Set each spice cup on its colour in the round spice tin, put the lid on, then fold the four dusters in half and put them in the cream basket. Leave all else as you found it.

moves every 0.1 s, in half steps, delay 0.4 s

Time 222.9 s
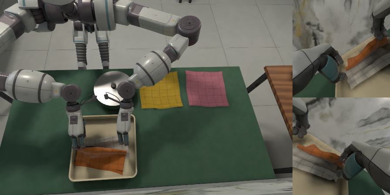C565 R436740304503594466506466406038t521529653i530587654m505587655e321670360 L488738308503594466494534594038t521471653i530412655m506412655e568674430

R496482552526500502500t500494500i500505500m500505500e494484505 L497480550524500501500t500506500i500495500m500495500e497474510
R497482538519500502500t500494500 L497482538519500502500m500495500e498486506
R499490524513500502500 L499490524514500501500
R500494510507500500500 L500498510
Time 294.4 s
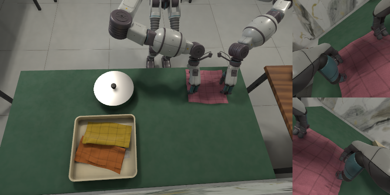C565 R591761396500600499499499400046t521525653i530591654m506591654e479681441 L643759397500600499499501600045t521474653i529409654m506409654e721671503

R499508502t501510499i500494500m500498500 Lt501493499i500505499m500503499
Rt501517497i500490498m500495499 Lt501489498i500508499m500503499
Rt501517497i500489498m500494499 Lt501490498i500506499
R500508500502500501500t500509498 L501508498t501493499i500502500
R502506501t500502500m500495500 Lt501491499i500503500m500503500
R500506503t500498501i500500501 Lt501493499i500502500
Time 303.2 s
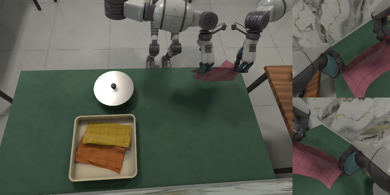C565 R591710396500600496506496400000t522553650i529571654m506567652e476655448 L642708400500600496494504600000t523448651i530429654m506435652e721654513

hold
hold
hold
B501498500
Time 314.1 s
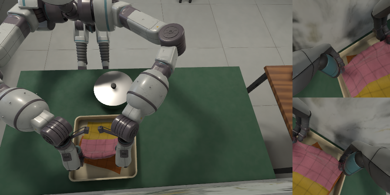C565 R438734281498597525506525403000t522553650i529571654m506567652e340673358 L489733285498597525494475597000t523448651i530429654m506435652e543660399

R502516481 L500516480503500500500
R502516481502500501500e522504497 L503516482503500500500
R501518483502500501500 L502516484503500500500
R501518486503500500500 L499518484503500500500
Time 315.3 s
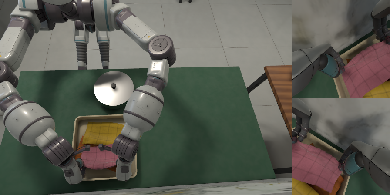C565 R439745270498595532506532406000t522553650i529571654m506567652e352681356 L489744273498595532494467594000t523448651i530429654m506435652e531667387

R500514493 L502516494
R501510496502500501500 L499512494
R500508497502500501500 L500506497
L501502498
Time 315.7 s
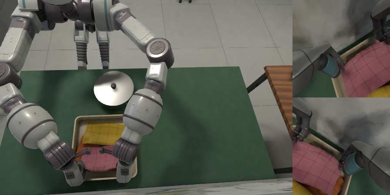C565 R439749268497594533506533406000t522553650i529571654m506567652e356684356 L489747271497594533494466594000t523448651i530429654m506435652e529669385

R500500500
hold
L500500500502500501500
hold
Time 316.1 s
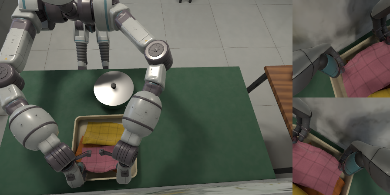C565 R439751267498594534506535406000t522553650i529571654m506567652e357686356 L489749271498594534494466594000t523448651i530429654m506435652e528670384

L500500500
hold
R499496502 L499496502
R499492502 L500490503498500499500
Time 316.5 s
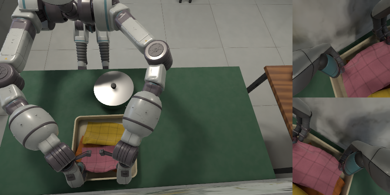C565 R439750267498594534506534406000t522553650i529571654m506567652e357686356 L489749270497594534494465594000t523448651i530429654m506435652e528670383

R499484504498500499500 L501482506
R500476507497500500500e490480500 L500476507497500500500
R498470509497500500500e486476502 L500472507497500500500
R500468510497500500500e485478503 L500470510497500500500
R498470509498500499500 L500468510498500499500
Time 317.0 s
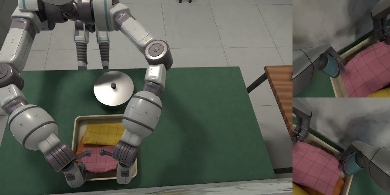C565 R439750267498594534506534406000t522553650i529571654m506567652e357685356 L489749271498594534494466594000t523448651i530429654m506435652e528670384

R500468510498500499500 L499466512497500498500
R496468515497500500500 L498466516496500499500
R497464520496500499500 L500466520e521488521
R499462524496500499500 L500464523497500500500
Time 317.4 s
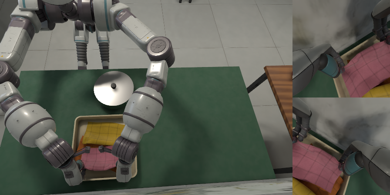C565 R439744269498595532506532406000t522553650i529571654m506567652e354681356 L489743272498595532494468594000t523448651i530429654m506435652e530667386

R499462524497500500500 L498464526497500500500
R498464526497500500500 L498462526497500500500
R498464529497500500500e474472508 L498464526497500500500
R498464529497500500500e477472507 L498466529496500499500
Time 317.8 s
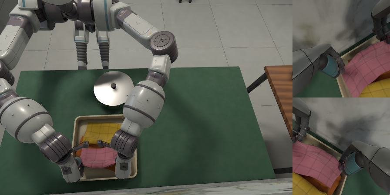C565 R438737272498596530506530405000t522553650i529571654m506567652e349677356 L489736275498596529494470595000t523448651i530429654m506435652e534663390

R497466530497500500500e474476508 L499466532496500499500
R497472533497500500500e472480507 L497470533497500500500
R496474535497500500500e474480508 L498474536497500500500
R499472534496500499500 L496470535
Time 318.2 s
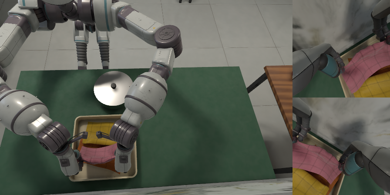C565 R438729278498596526506527404000t522553650i529571654m506567652e344672358 L489728281498596527494473596000t523448651i530429654m506435652e538658395

R498474536 L498476539497500500500
R497478538498500499500 L498480536
R498488539 L498488536497500500500
R498500536500500500500 L498500536
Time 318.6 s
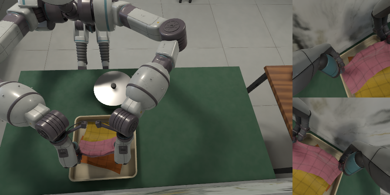C565 R437722285498597523506524403000t522553650i529571654m506567652e338667359 L488721288499597523494477597000t523448651i530429654m506435652e544655402

R498508536e484490505 L498508536
R499514532e485496503 L497514530e517508518
R499518524 L497516523503500500500e511512508
R498528513 L500522513
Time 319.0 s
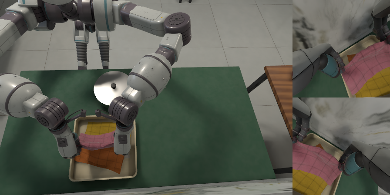C565 R437718293499598521506521402000t522553650i529571654m506567652e333664361 L488717296499598521494479598000t523448651i530429654m506435652e548653409

R499528504504500501500 L499522502504502501500
R499532502 L501526496
R501532498504500501500 L500526493504500501500
R501530496 L502524491
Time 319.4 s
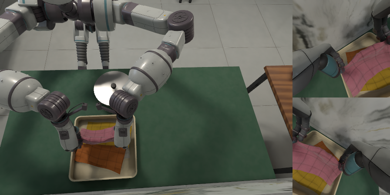C565 R437721300499598521506521402000t522553650i529571654m506567652e329664361 L487719303499598521493479598000t523448651i530429654m506435652e552654413

R499524494503500500500 L500522490503500500500
R499522492 L501520488
R501520488503500500500 L501518486
R501518486e514504495 L501518486503500500500
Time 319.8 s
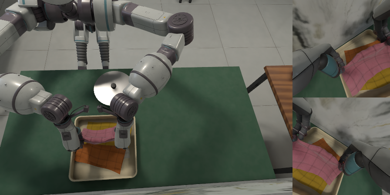C565 R436727300499597524506524403000t522553650i529571654m506567652e329667361 L487724303499597524494476597000t523448651i530429654m506435652e552656411

R502516484502500501500 L501518486
R501514486502500501500 L501516486
R501516488 L501514488502500501500
R502512491501500498500 L502510491
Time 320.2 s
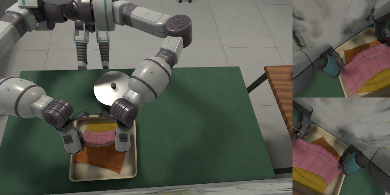C565 R436732299499597526506526404000t522553650i529571654m506567652e330671360 L487729300499597525494475597000t523448651i530429654m506435652e550657409

R502508494 L500506493
R500502497
hold
hold
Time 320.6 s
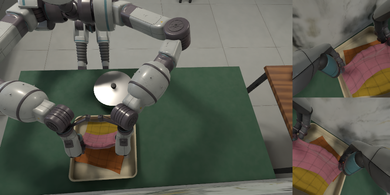C565 R437736296498596527506527404000t522553650i529571654m506567652e333672359 L488732297499596527494473596000t523448651i530429654m506435652e548658406

hold
R501502496502500501500 L500502497501500498500
R499504492 L500504493503500500500
R501506486 L501506486
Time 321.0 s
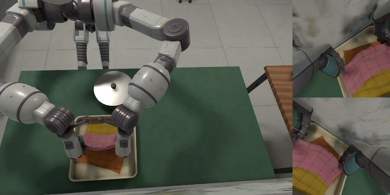C565 R437737295499596527506527404000t522553650i529571654m506567652e333673359 L488733296498596527494473596000t523448651i530429654m506435652e548658405

R502508481503500500500 L503508480503498500500
R503508477504500501500 L503510477504498501500
R501510476504500501500 L503512477504500501500
R503512477 L503512477503500500500
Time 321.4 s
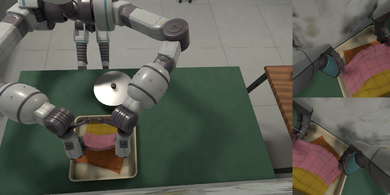C565 R437737294498596528506528404000t522553650i529571654m506567652e334673359 L488734296499596528494472596000t523448651i530429654m506435652e547658404

R501512478503500500500 L501512478503500500500
R500512477 L503514480503500500500
R503512477502500501500e518500499 L502516481503500500500
R504514478502500501500 L502518481
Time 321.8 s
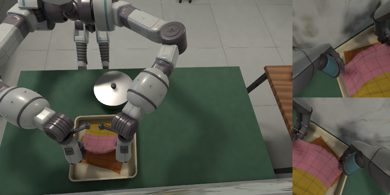C565 R437739290498595531506531405000t522553650i529571654m506567652e337675358 L488736291498595531494469595000t523448651i530429654m506435652e544660400

R501512478503500500500 L502518481503500500500
R499514479 L502516481
R501512478 L500516480
R502514481500500500500 L502514481500500500500
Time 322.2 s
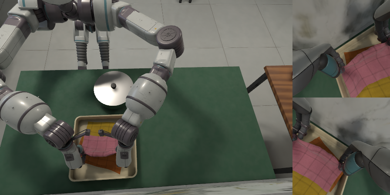C565 R437742285497595533506533406000t522553650i529571654m506567652e341677357 L488739287498594533494467594000t523448651i530429654m506435652e540661396

R503514482502500501500 L501514483
R502514484 L501512483501500498500e487514485
R502512484 L501512483503500500500
R501512483 L502512484
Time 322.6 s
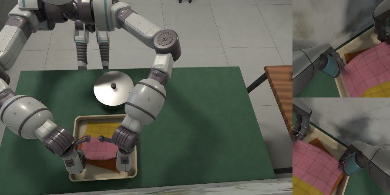C565 R438744280498594534506534406000t522553650i529571654m506567652e345679356 L489742282498594534494466594000t523448651i530429654m506435652e537663392

R502510481501500498500 L501512483
R501510483 L501512486
R502510484 L501512486
R502510487497500500500 L501510486497500500500
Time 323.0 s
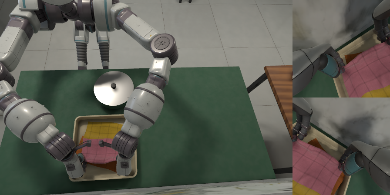C565 R438747277497594535506535407000t522553650i529571654m506567652e349682356 L489745279498593536494464593000t523448651i530429654m506435652e533666389

R501508486494502501500 L500510487496500499500
R501508486 L500508490496500499500
R501506486497500500500 L500508490
R500506490 L502508491497500500500
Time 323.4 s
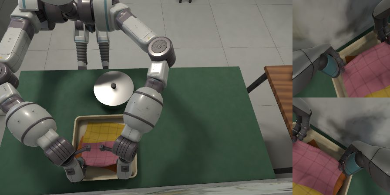C565 R438749273498593536506536407000t522553650i529571654m506567652e352684356 L489748276498593536494464593000t523448651i530429654m506435652e531668386

R502504494498500499500 L499506494
hold
R500498500
hold
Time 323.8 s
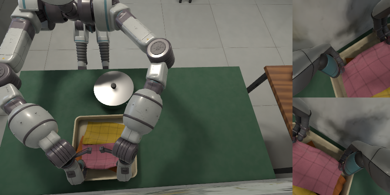C565 R439751270497594533506534406000t522553650i529571654m506567652e354685356 L489750273498594534494466594000t523448651i530429654m506435652e530670385

hold
hold
hold
Li499519493m500504498
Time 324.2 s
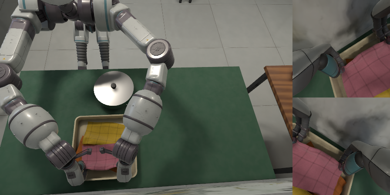C565 R439752269498594533506533406000t522553650i529571654m506567652e355686356 L489750272498594533494467594000t523448651i530429654m506435652e530670385

R500498500497500500500t502513495i500487496m501498499e497492500 L500498500498500499500t501484494i499515495m500501499
R502496501t501500500i500496499m500503501e497490500 Lt499497499i499506498m500497501
Rt500490502i500503500m500507502e500492500 L499496502497500500500t498508501i499497500m500491502
R499500502498500499500t499490502i500502500m500506502 Lt499507501i499499500m500494502
R500498500t500486503i500507501m500507502 L502496501497500500500t499512502i500495501m499492502
R500498500497500500500t500494502i500503501m500503501 Lt500505501i500497500m500497501
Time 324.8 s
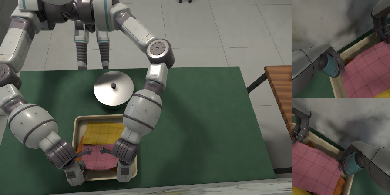C565 R439751269498595532506532405000t522553651i530570654m506567652e354685356 L489750272498595532494468594000t523449652i531430655m506435652e530670385

R500498500t500494500i500505500m500505500 L500498500t500506500i500495500m500495500
R499498502t500500499i500501500m500501500 L499498502498500499500t500501500i500499500m500499500
R499498502498500499500t500497500i500504500m500504500 L499498502497500500500t500504500i500496500m500497500
R500496500t500499500i500502500m500501500 L500498500497500500500t500502500i500498500m500499500
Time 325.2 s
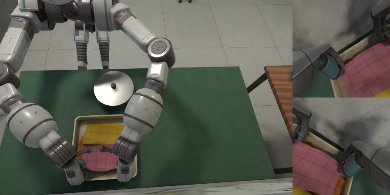C565 R439751269498595531506531405014t521541653i530575654m506575655e353684356 L489750272498595530494469595011t521458653i530427655m506426655e531669386

R500496500497500500500t500495500i500505500m500504500 L502498501t500505500i500495500m500495500
R502498501497500500500t500499500i500501500m500501500 L500496500497500500500t500501500i500499500m500499500
R499494502497500500500t500496500i500504500m500504500 L502492501t500504500i500496500m500496500
R499486502496500499500t500498500i500501500m500502500 L500486503496500499500t500501500i500498500m500499500
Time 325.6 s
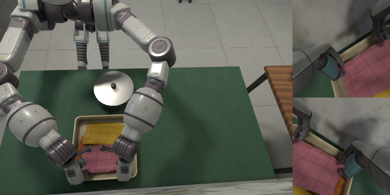C565 R439750269498596529506529405020t521538653i530578654m506578655e352683356 L489749272498596529494471595018t521461653i530423655m506423655e532669387

R499478502493500500500t500495500i500505500m500505500 L500478503494500498500t500505500i500495500m500495500
R499472504493500500500t500499500i500501500m500501500 L500472503493500500500t500501500i500499500m500499500
R499470504493500500500t500496500i500504500m500504500 L500470503493500500500t500504500i500496500m500496500
R499470502493500500500t500499500i500501500m500501500 L500472503493500500500t500501500i500499500m500499500
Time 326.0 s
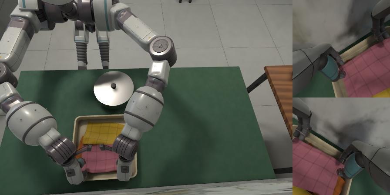C565 R439749269498596527506527404027t521535653i530582654m506582655e351683356 L489748272498596527494472596025t521465653i530420655m506419655e533668388

R499472502494500501500t500495500i500504500m500504500 L502470501493500500500t500505500i500496500m500495500
R499472502496500499500t500499500i500501500m500501500 L500472503494500501500t501501500i500499500m500499500
R499478502496500499500t500496500i500504500m500504500 L500478503494500501500t501504500i500496500m500496500
R499484502496500499500t500494500i500506500m500506500e493484502 L502486501t500506500i500494500m500494500e508500509
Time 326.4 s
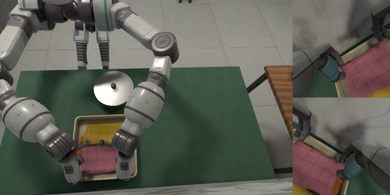C565 R439743270498598522506522403034t521531653i530585654m506585655e348680356 L489742273499598522494478597032t521468653i530416655m506416655e535665390

L500494500t500507500i500494500e503502502
Li500496500m500496500e500504497
hold
hold
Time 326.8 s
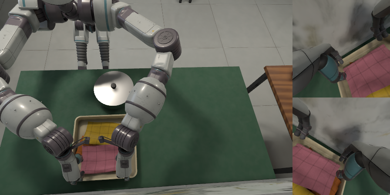C565 R438738270499598518506518402040t521528653i530588654m506588655e346677357 L490737273499598517494483598038t522471653i530413655m506412655e537662393

R498494503t501499500i500501500m500501500 L502492504498500499500i500499500m500499500
R492486507497500500500 L506484509496500499500t500501500
R485472513494500501500t500496500i500504500m500504500 L512474517493500500500t500504500i500495500m500495500
R480462520493500500500t500499500i500501500m500501500 L517466523493500500500t500501500i500499500m500499500
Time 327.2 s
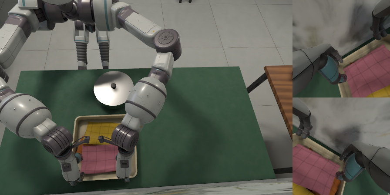C565 R438738270499598517506517402049t521523653i530593654m506593655e345675357 L490736273499598518494482598049t521477653i530407655m506407655e538663393

R472456527491500498500t500496500i500504500m500504500 L524458531492500501500t500504500i500496500m500496500
R463458532490500500500t500498500i500501500m500501500 L532456537490500500500t500501500i500499500m500499500
R453462539493500500500t500495500i500504500m500504500 L540462546493500500500t500505500i500496500m500496500
R443466545496500499500t500499500i500501500m500501500 L548468552494502501500t500501500i500499500m500499500
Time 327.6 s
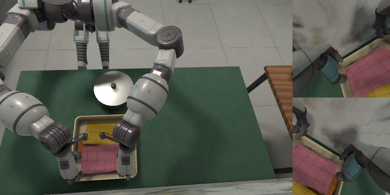C565 R436734272499599515506515401054t521521653i530595654m506595655e342674357 L491733275499599514493486599054t521479653i530405655m506404655e540661396

R434474547497500500500t500496500i500504500m500504500e418474528 L556474558496500499500t500504500i500496500m500496500
R431478551497500500500t500499500i500501500m500501500e417472533 L560478560496500499500t500501500i500499500m500499500
R429478554497500500500t500496500i500504500m500504500 L561478562497500500500t500504500i500496500m500496500
R429476554497500500500t500499500i500501500m500501500 L561474562497500500500t500501500i500499500m500499500
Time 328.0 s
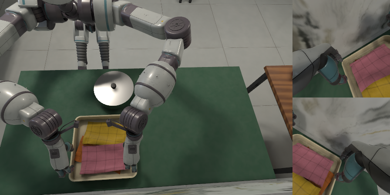C565 R428725279500600508506508400060t521518653i530598654m506598655e329668361 L499724284500600507493493600060t521482653i530402655m506402655e549658407

R427478553497500500500t500496500i500504500m500504500 L563478563497500500500t500504500i500496500m500496500
R430478549497500500500t500499500i500501500m500501500e426488541 L561480562497500500500t501501500i500499500m500499500
R436480547499500502500t500496500i500504500m500504500 L556480555497500500500t501505500i500496500m500496500
R446482542499500502500t500499500i500501500m500501500 L546482548498500499500t500501500i500499500m500499500e528526556
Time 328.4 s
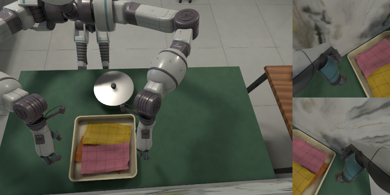C565 R413720290500600504506504400066t521515653i530601655m506601655e310664367 L512719297500600503494497600065t521485653i530399655m506399655e561659423

R461488528t500496500i500504500m500504500 L535490534t500504500i500496500m500496500
R475494516t500493500i500506500m500506500 L523494520500500500500t500506500i500494500m500494500
R488500506t500490500i500509500m500509500 L510498507t500510500i500490500m500491500
R496500499500500500500t500489500i500511500m500511500 Lt500511500i500489500m500489500
